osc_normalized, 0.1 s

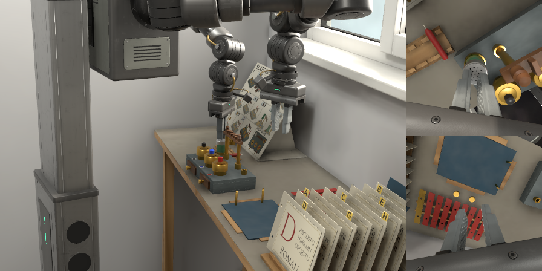R 399 -238 253, 0 0 -100, -37 93 0, 22. L 455 162 109, 0 0 -100, -80 -60 0, 10. Base. Camera -502 -1456 701, 46 84 -30, 88 -47 3

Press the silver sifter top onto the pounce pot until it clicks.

[0.000, 0.000, 0.000, 0.000, 0.000, 0.000, 0.60, 0.000, 0.000, 0.000, 0.000, 0.000, 0.000, 1.00, 0.000, 0.000, 0.000]
